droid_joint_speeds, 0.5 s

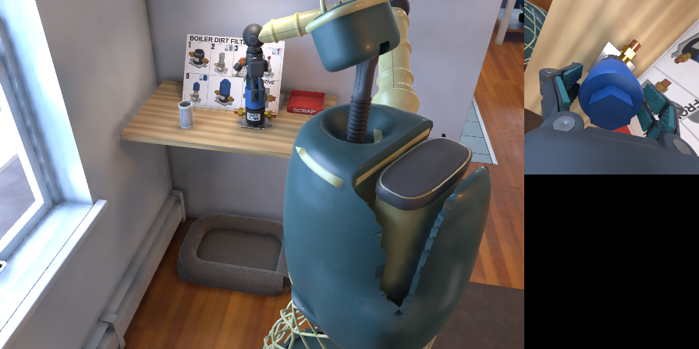R joints 132 48 41 100 115 72 -21, 753 -350 134, 0 0 -100, 84 -54 0, 95. Torso joints 609. Base. Camera -448 789 987, 57 -56 -60, -70 -71 0

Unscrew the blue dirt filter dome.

[0.15, -0.14, -0.26, 0.00, 0.17, -0.16, 1.89, 0.15, 0.000, 0.000, 0.000, 0.000]
